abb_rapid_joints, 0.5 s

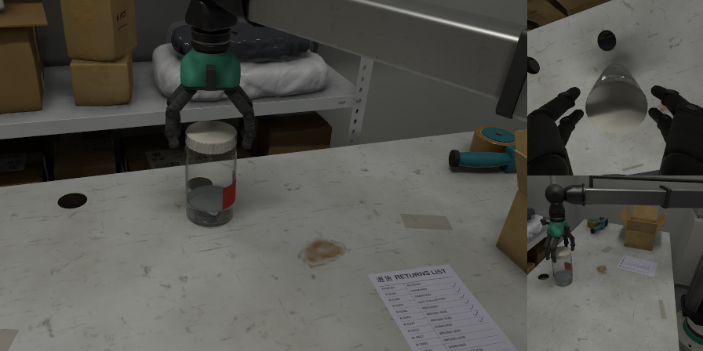R joints 63 280 313 0 -90 132, 537 -956 912, 0 0 -100, -97 25 0, 101, tips 19 -57 147, 18 59 146, -18 60 146, -18 -58 146. Torso joints 828. Camera 728 -228 1299, -32 -79 -52, -94 34 6
MoveAbsJ [63.0,280.0,313.5,0.0,-90.2,131.5], vmax, fine, tool0;
g_MoveTo 100.8;
Set_thumb [18.9,-57.5,146.7];
Set_index [18.4,59.3,146.3];
Set_middle [-18.4,59.6,146.3];
Set_ring [-18.4,-58.1,146.2];
Set_torso [828.0];

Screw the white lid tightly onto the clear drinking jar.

g_MoveTo 100.4;
Set_thumb [18.8,-58.1,146.7];
Set_index [18.4,58.3,146.3];
Set_middle [-18.4,58.6,146.5];
Set_ring [-18.4,-59.1,145.8];
Set_torso [848.7];
